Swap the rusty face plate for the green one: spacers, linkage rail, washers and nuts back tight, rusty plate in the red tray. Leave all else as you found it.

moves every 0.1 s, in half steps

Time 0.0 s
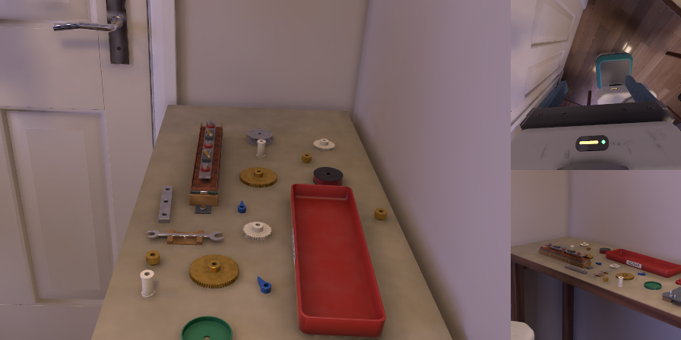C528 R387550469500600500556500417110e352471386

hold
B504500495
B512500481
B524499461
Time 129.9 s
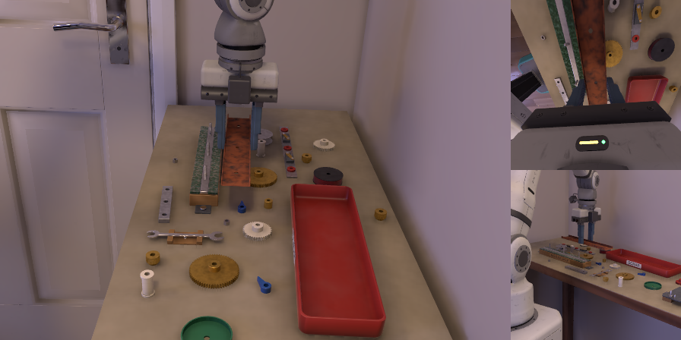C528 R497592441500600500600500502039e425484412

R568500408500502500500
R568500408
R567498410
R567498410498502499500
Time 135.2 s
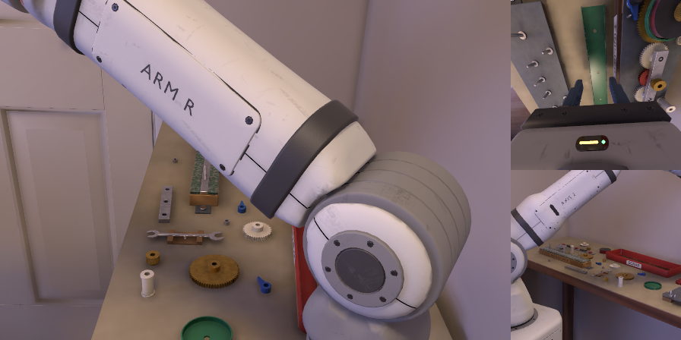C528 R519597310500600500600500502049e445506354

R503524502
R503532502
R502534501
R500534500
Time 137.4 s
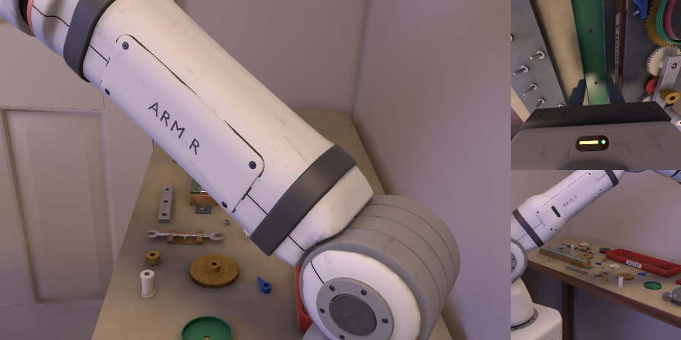C528 R519604310500600500600500503039e446509353

R498418506
R496408521
R485430561
R476464601
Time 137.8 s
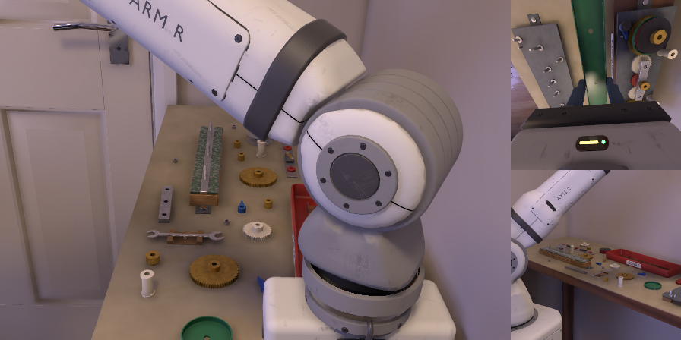C528 R517587318501600500600499502039e441501359

R471488624
R469494627
R470498626
R470498626
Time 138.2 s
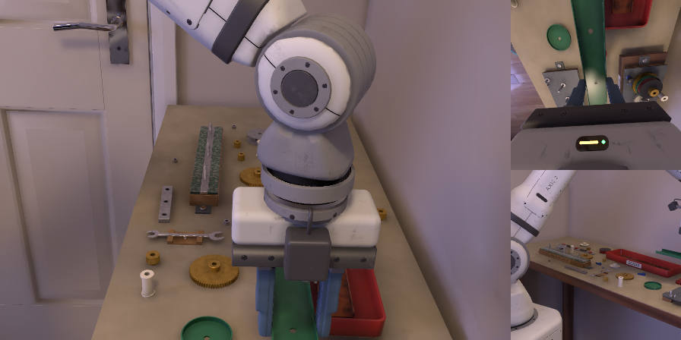C528 R511587345501600500600499503039e433489372

R469498627
R469498627
R469498627
R470498626
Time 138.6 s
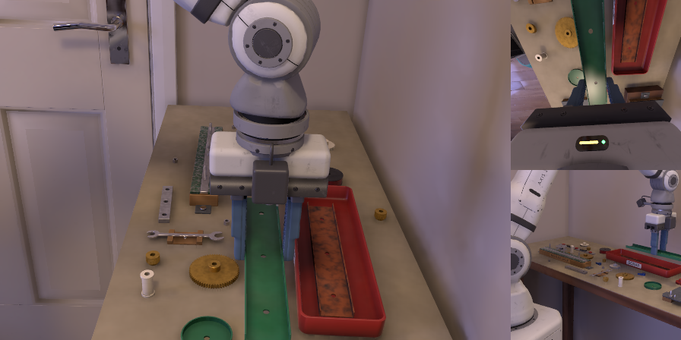C528 R504587371501600500600499502039e426483384

R470498626
R470498626
R471498628
R471498628
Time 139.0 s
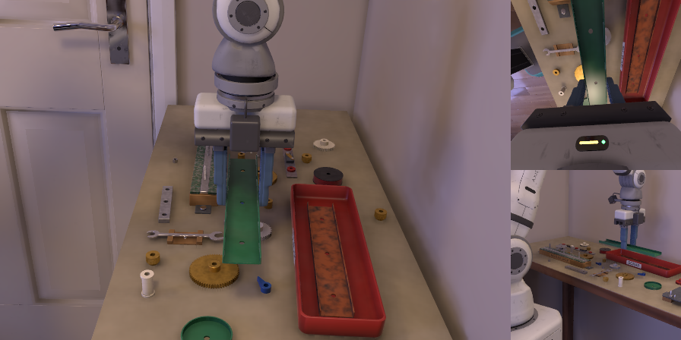C528 R498587398501600499600499502039e420479394

R469498627
R470498626
R471500628
R471500628
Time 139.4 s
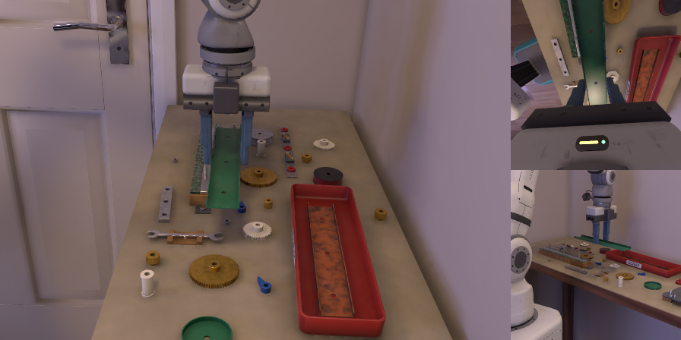C528 R492587421501600499600499502039e416478403

R471498628
R472498627502500501500
R472498627
R472504619
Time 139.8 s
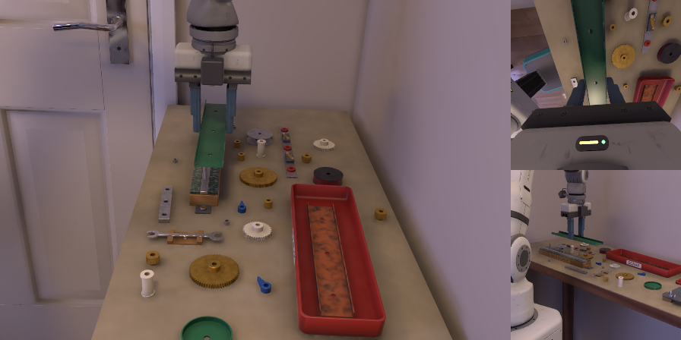C528 R485587450500600499600500502039e415479412

R478520590
R488540556
R497546527502500501500
R501538510
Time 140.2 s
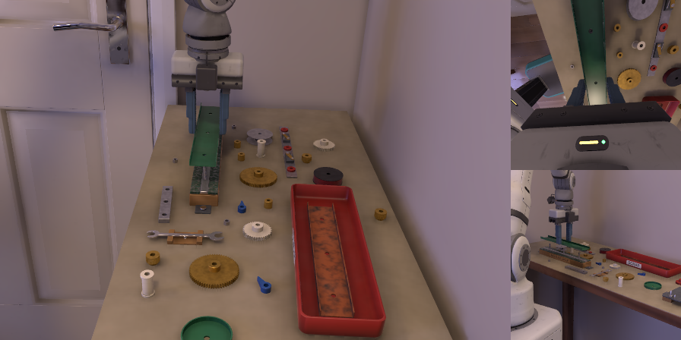C528 R483594461500600500600500503039e419482419

R500520500
hold
hold
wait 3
R502502501
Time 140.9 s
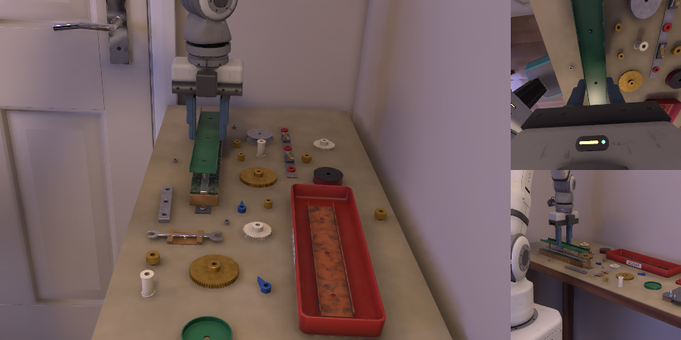C528 R483596461500600500600500503039e420483420

R501506503500498500500
R499510502
R500510500
R500510500
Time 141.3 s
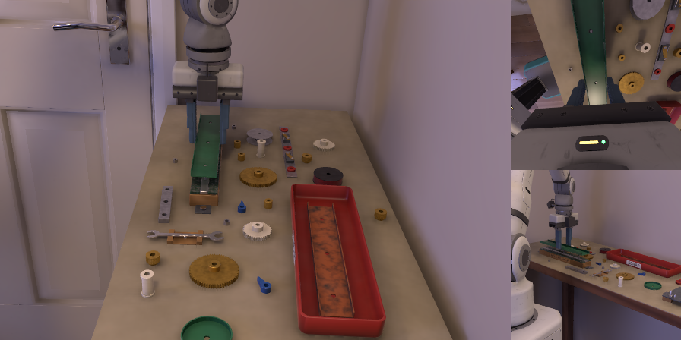C528 R483598461500600500600500503039e421484420

R500510500
R498510499
R500508500
R500508500
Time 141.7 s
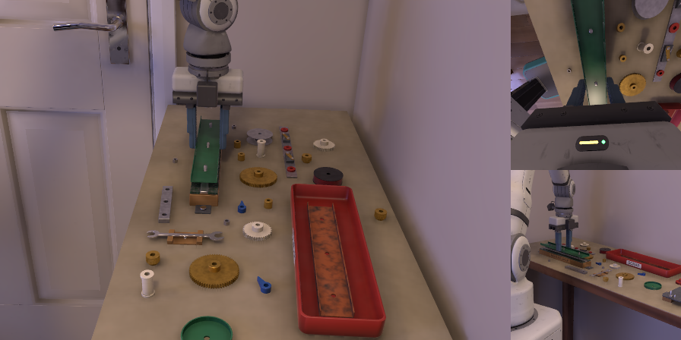C528 R483600461500600500600500503039e422485421

R500508500
R500510500
R500510500
R500510500
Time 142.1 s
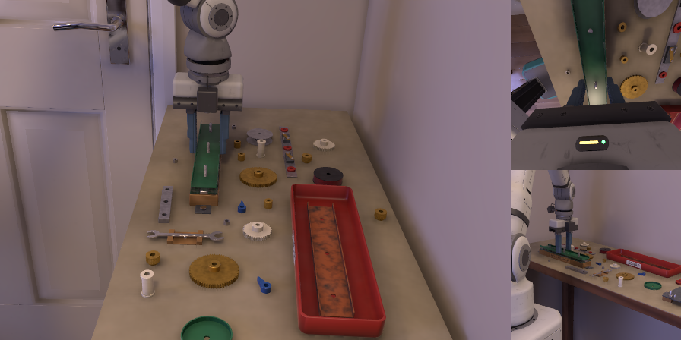C528 R483603461500600500600500503039e423485422

R500508500
hold
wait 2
R498500499500500500510
R498500499500500500508
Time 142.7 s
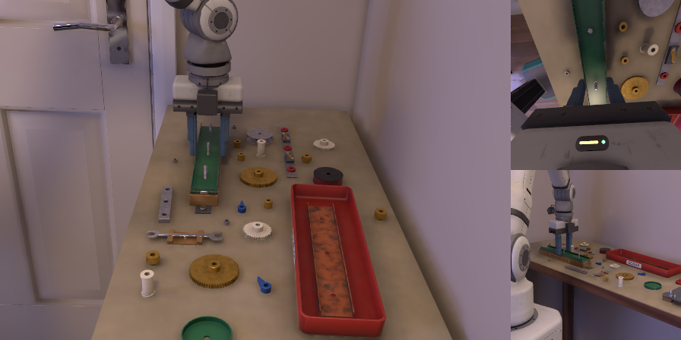C528 R483604461500600500600500503039e424486422

hold
hold
R500492500
R500480500
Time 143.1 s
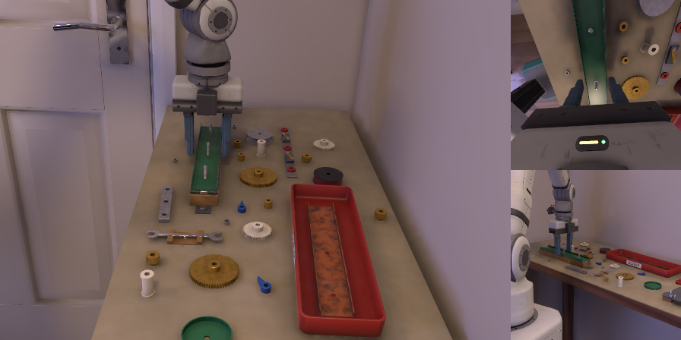C528 R483603461500600500600500503047e423486422

R503462495500516500500
R510446488500542500500
R527450469500564500500
R548474443500576500500
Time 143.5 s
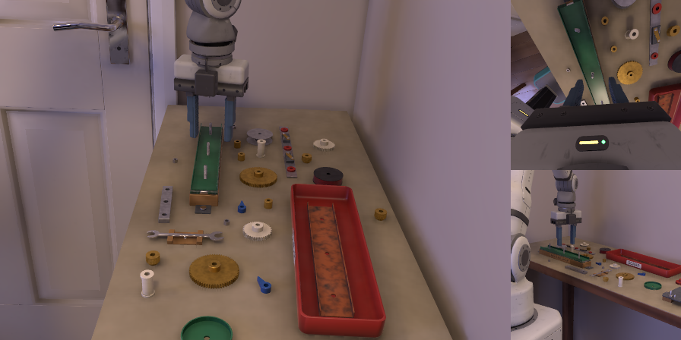C528 R485594458500600500597500477047e420483418

R564494425500582500500
R571502417500584500500
R570502419500586500500
R569504418500588500500
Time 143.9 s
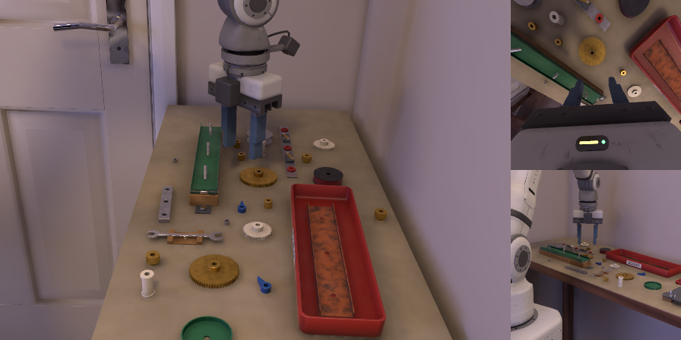C528 R499593442500600500567500426047e427485413

R558520430500586500500
R540542452500582500500
R521554475500568500500
R508546491498548499500
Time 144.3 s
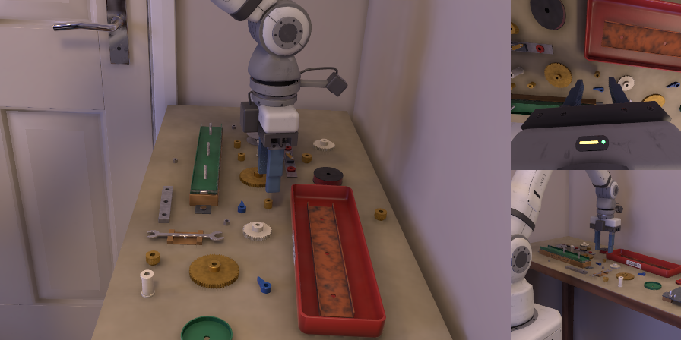C528 R508601431500600501515501401047e436490410

R501528498498526499500
R499512502500510500500
hold
hold
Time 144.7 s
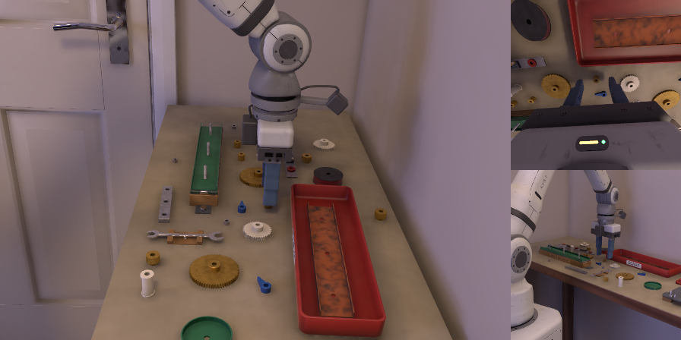C528 R509605431500600500503500400047e437491410

hold
hold
R498508499500500500475
R498516499
R498522499
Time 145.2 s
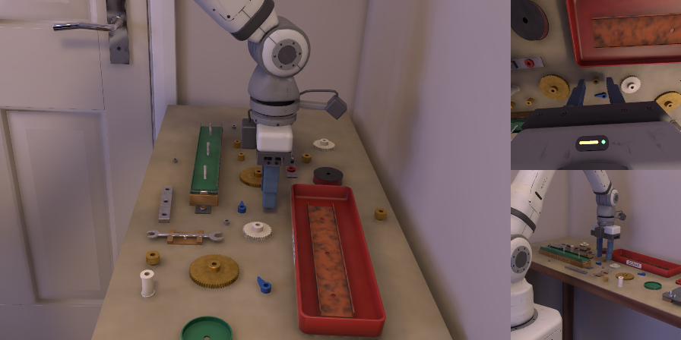C528 R508607431500600500503500400035e438491410

R498520499
R500512500
hold
hold
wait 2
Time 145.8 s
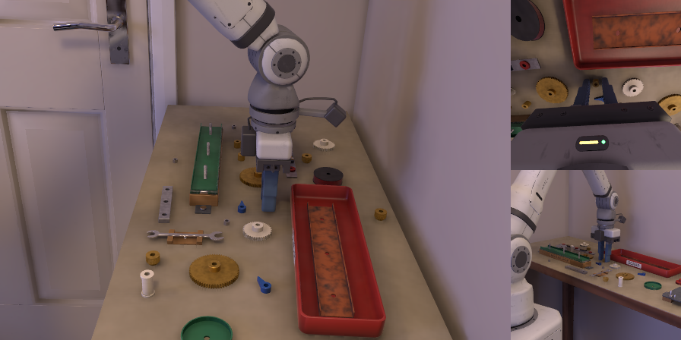C528 R508609431500600500503500400022e439493411

R498500499500500500478
hold
hold
hold
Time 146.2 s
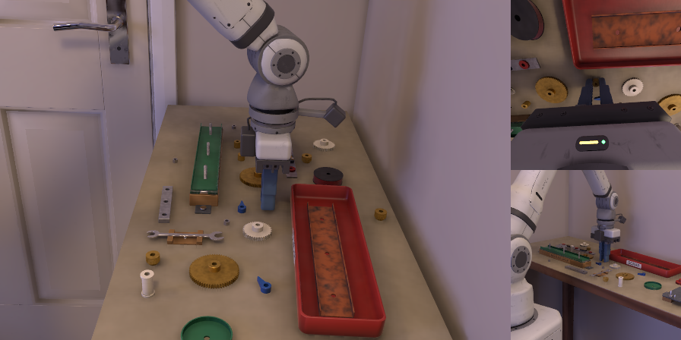C528 R508609431500600500503500400012e439492411

R500496500
R500486500
R500472500
R499452502
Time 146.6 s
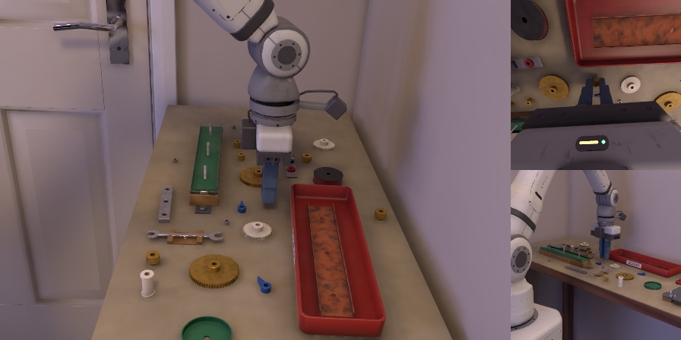C528 R508605431500600500503500400012e438491410

R493436503
R469438511
R441452522
R420472530
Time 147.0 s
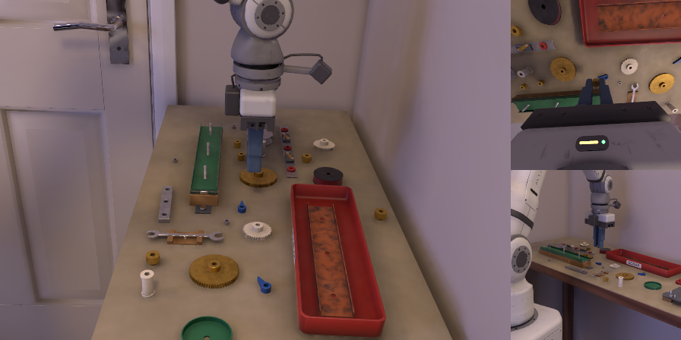C528 R500594434500600500503500400012e429485409

R411490531
R418500528
R433502524
R460508515
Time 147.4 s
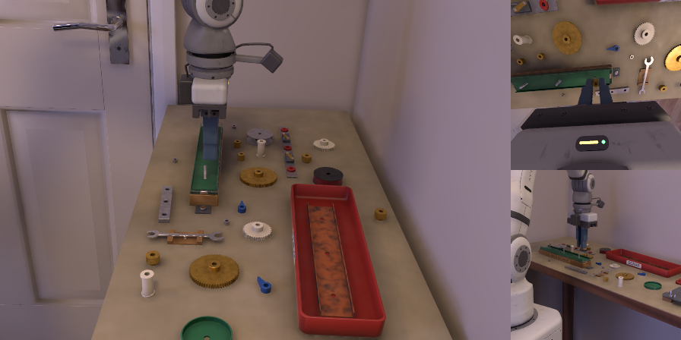C528 R484594439500600500503500400012e417480410

R484516506
R496514502
hold
hold
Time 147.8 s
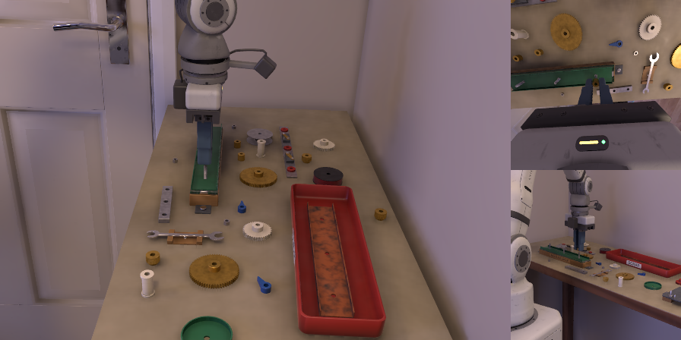C528 R483596440500600500503500400012e417480410

hold
hold
R500504500
R498508499
R498512499
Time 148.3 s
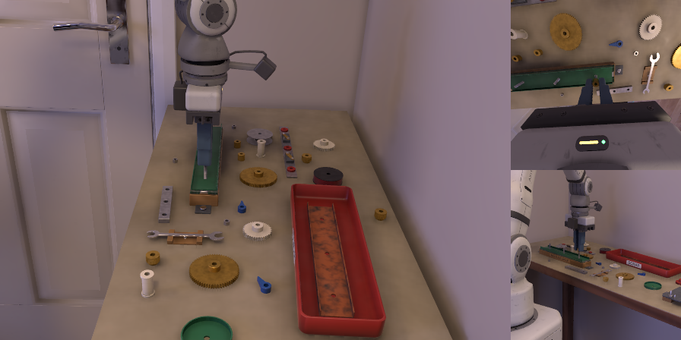C528 R483597440500600500503500400012e418480410

R500512500
R500510500
R500510500
R500510500
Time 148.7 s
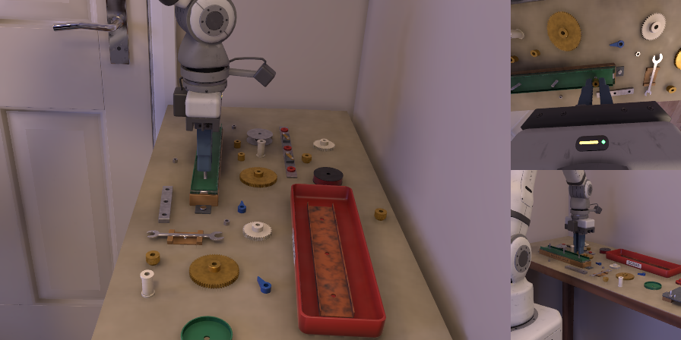C528 R483599440500600500503500400012e419481411

R500510500
R500510500
R500510500
R500510500
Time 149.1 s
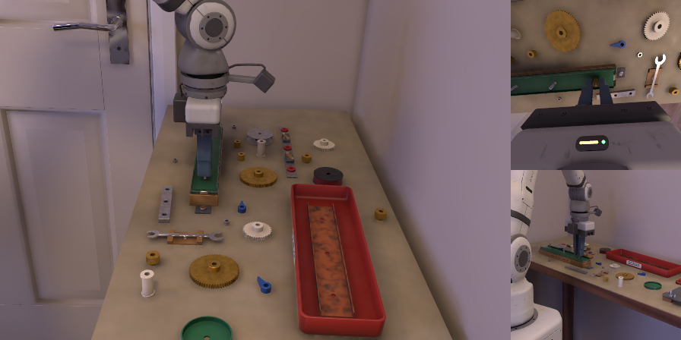C528 R483601440500600500503500400012e420481412

R500510500
hold
R500502500
hold
hold
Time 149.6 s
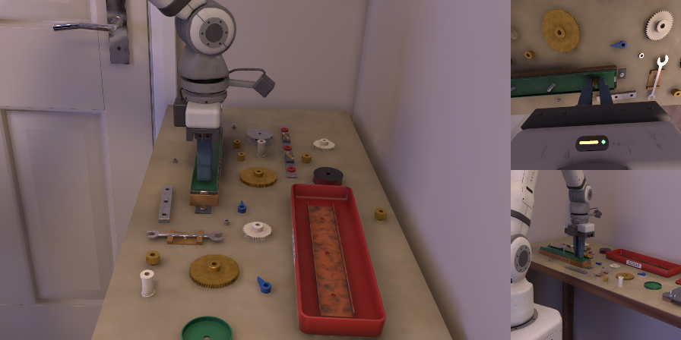C528 R483603440500600500503500400012e421482412

R500500500498500499510
hold
R500500500500500500500
hold
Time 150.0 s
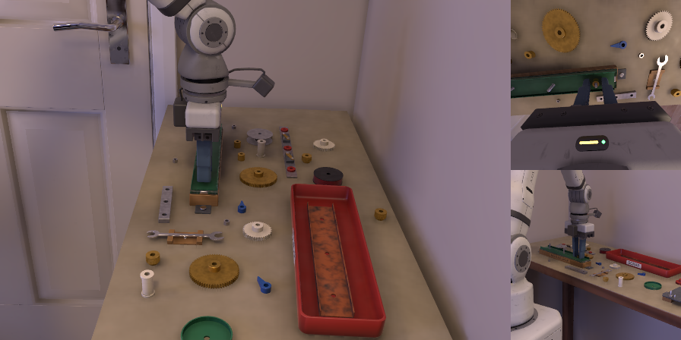C528 R483603440500600500503500400022e421482412

hold
hold
R500490500
R500476500
R502462508
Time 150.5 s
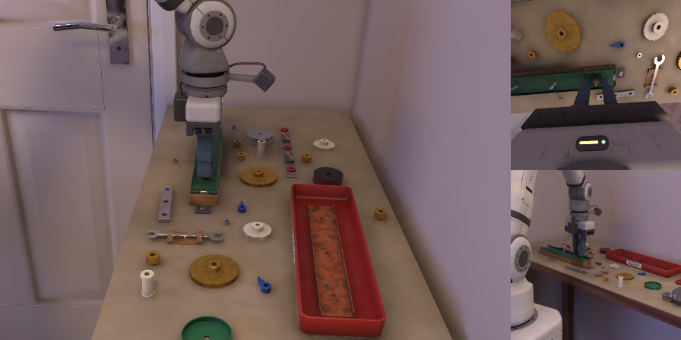C528 R483601440500600500503500400022e420481411

R508454524
R523460550
R535480579
R545498597
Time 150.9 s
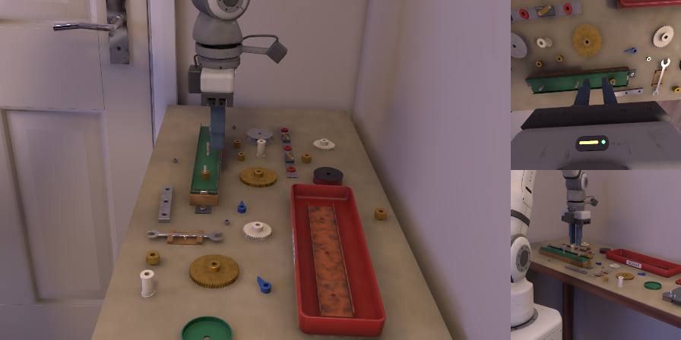C528 R489593452500600500503500400022e420482415

R546504603
R540516590
R529542566
R518556540
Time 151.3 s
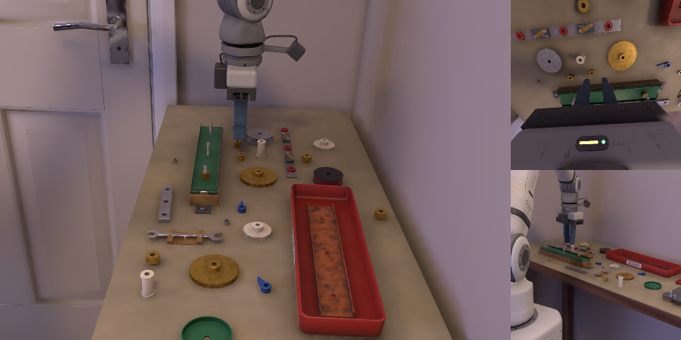C528 R496599469500600499503499400022e430490426

R508550517
R501530503
hold
hold
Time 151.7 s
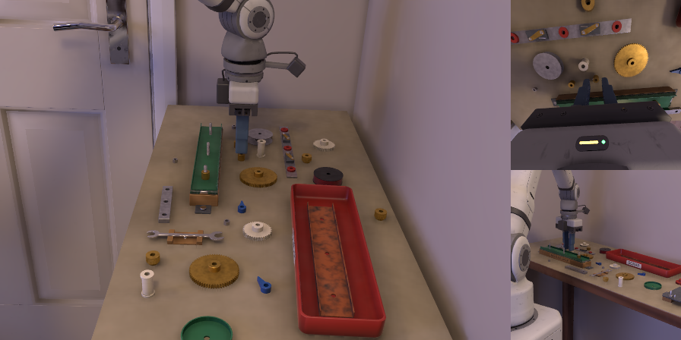C528 R497605470500600500503500400022e433494428

hold
R500500500
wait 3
R500508500
R500516500
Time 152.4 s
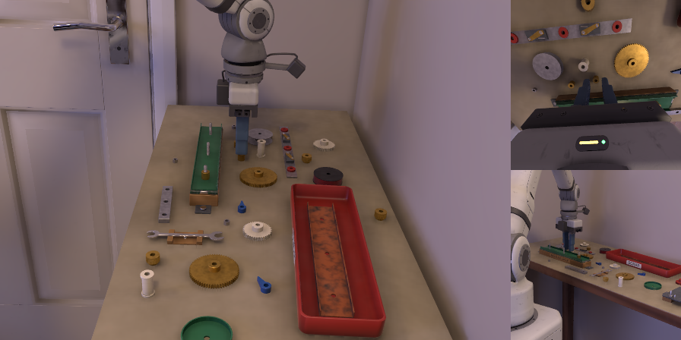C528 R497606470500600500503500400022e433494428

R500522500
R500520500
R500512500
hold
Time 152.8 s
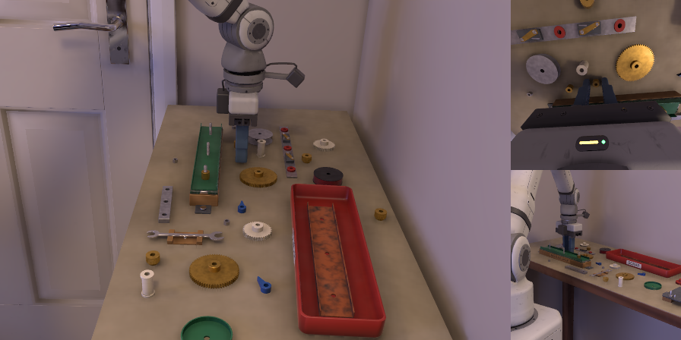C528 R497609470500600500503500400022e435495429

R500500500
hold
R500500500500500500478
hold
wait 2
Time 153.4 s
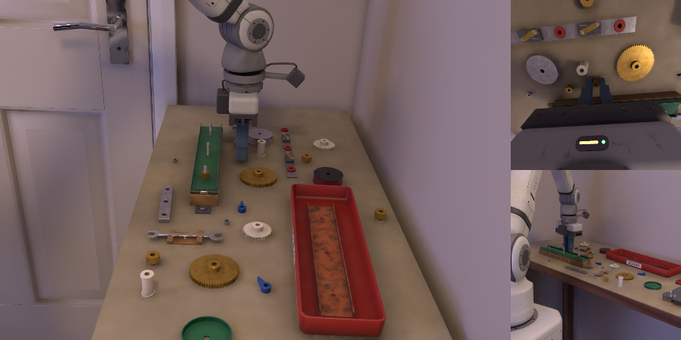C528 R497609470500600500503500400012e435496429

R498498499
R498486499
R500470500
R500450500
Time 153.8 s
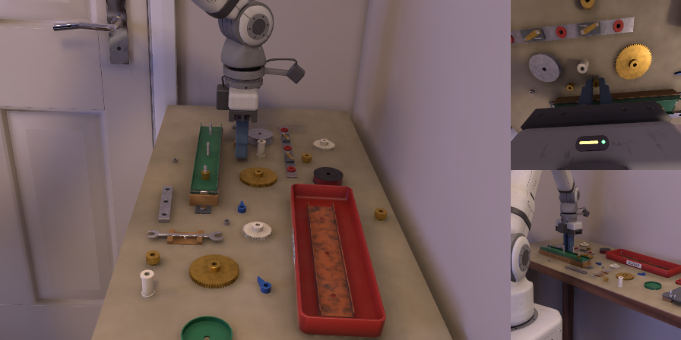C528 R497606470500600500503500400012e434494429

R495436497
R470438481
R445452463
R437472458
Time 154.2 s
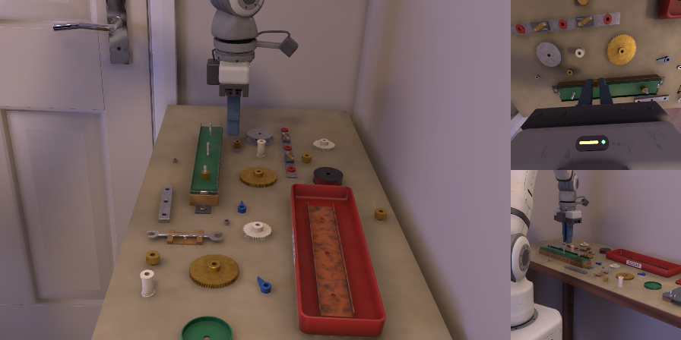C528 R491595466501600500503500400012e425487423

R441492462
R463510476
R483516489
R497514498
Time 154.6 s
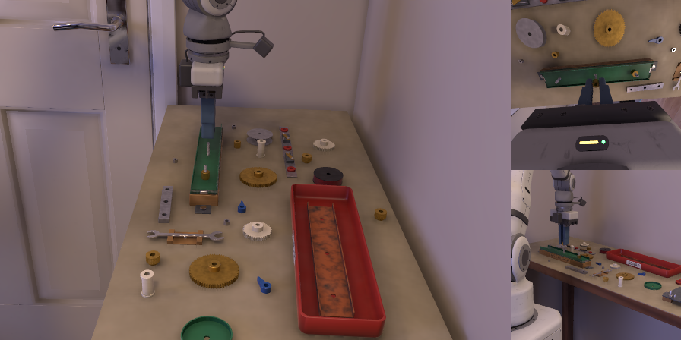C528 R483595461500600500503500400012e420483420

hold
hold
hold
hold
R500504500
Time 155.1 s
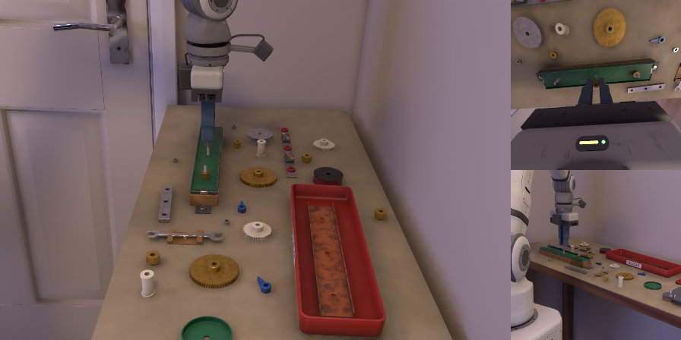C528 R483596461500600500503500400012e420483420

R500508500
R498510499
R498510499
R500510500
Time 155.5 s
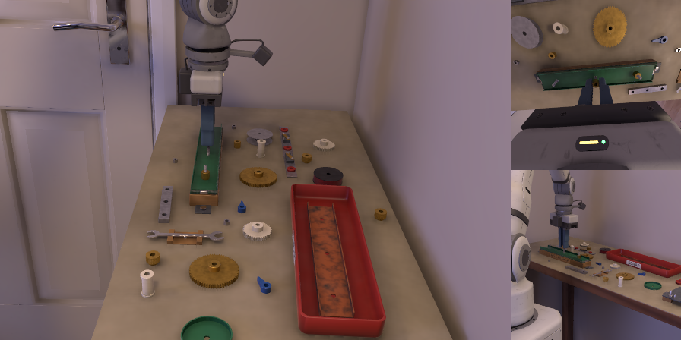C528 R483598461500600500503500400012e421484420

R500512500
R500510500
R500510500
R500510500
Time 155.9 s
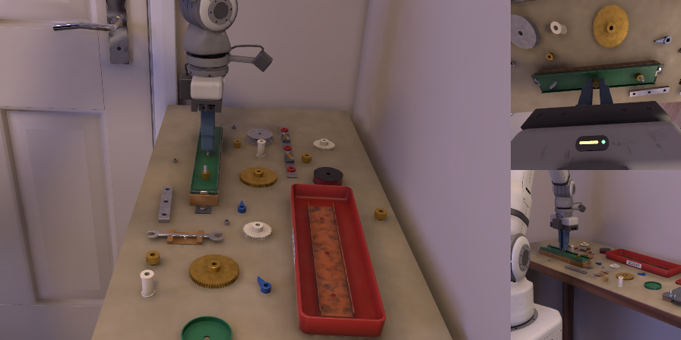C528 R483601461500600500503500400012e422485421

R500512500
R500510500
R500508500
R500506500
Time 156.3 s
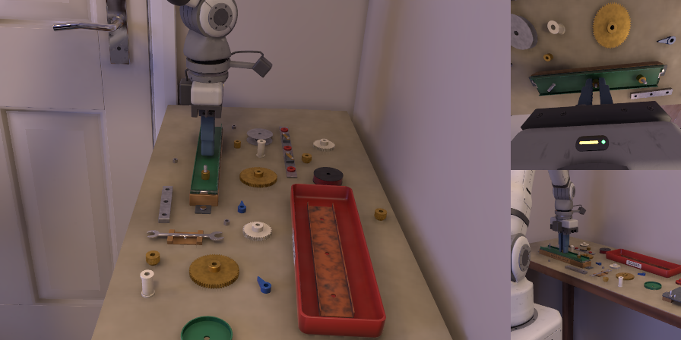C528 R483603461500600500503500400012e423485422

hold
hold
R500500500500500500510
hold
hold
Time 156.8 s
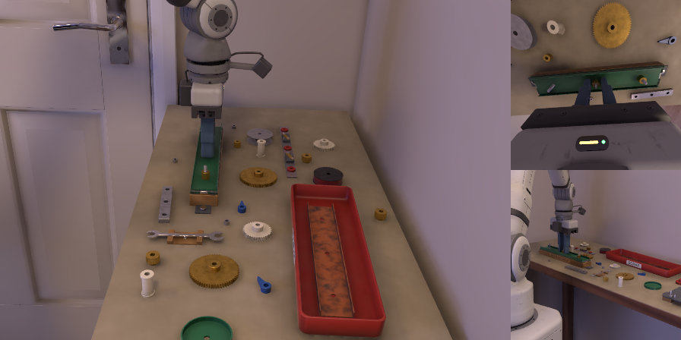C528 R483603461500600500503500400022e423485422

hold
R498496499
R498486499
R500474500
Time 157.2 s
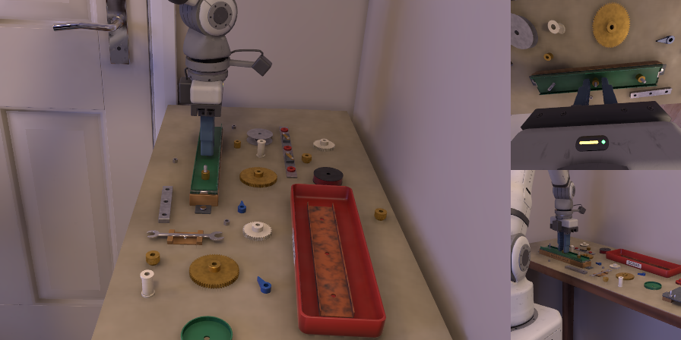C528 R483601461500600500503500400022e423485421

R505458508
R510450518
R523466546
R539488572
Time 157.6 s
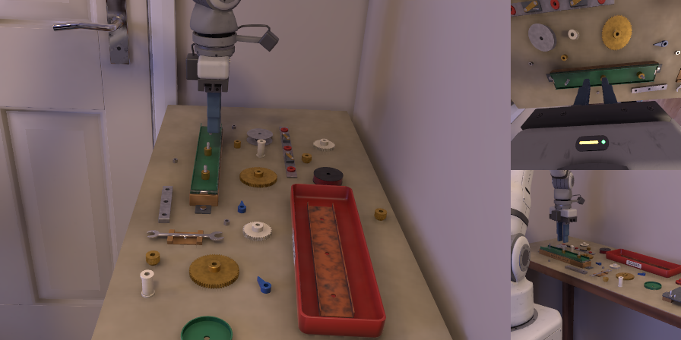C528 R486593467500600500503500400022e421484422

R547506587
R543514582
R529534559
R519552533
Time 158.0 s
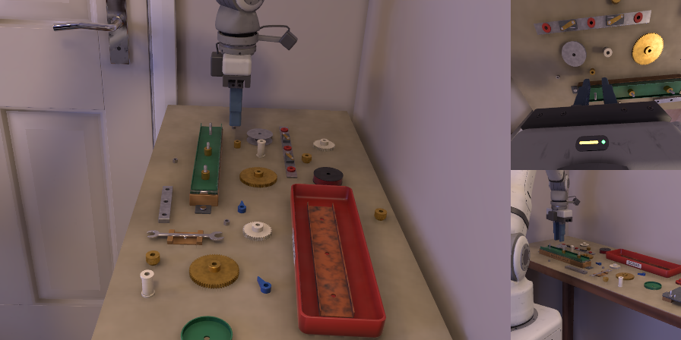C528 R494598482500600499503499400022e430493432

R508550514
R502534504
R498516499
hold
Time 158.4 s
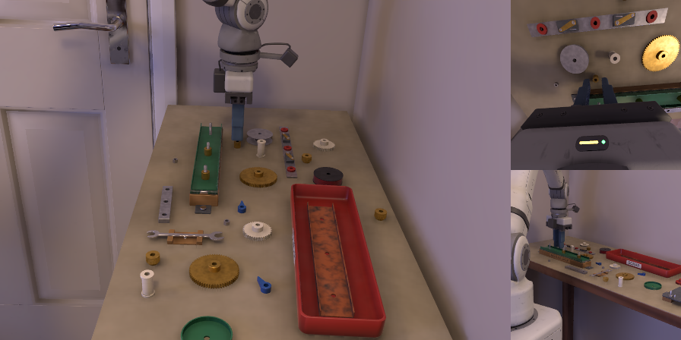C528 R495605483500600500503500400022e433497435

R500500500
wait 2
R500508500
R500516500
R500522500
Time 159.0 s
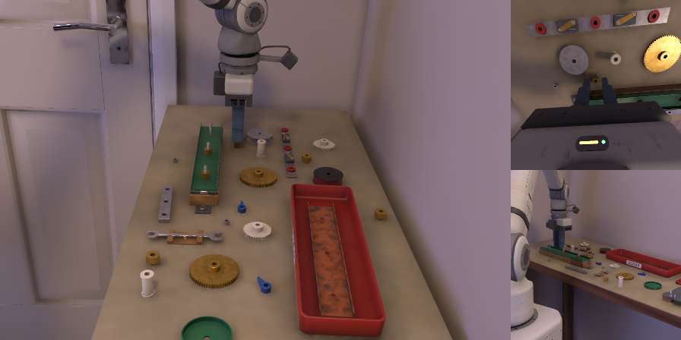C528 R495606483500600500503500400022e434498435

R500520500
R500512500
hold
hold
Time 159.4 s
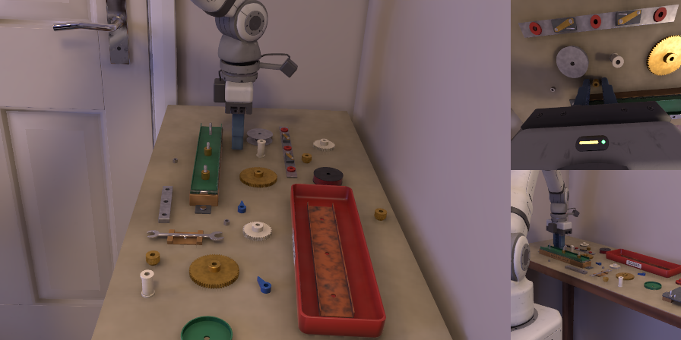C528 R495609483500600500503500400022e434499436

R500500500502500501478
hold
hold
hold
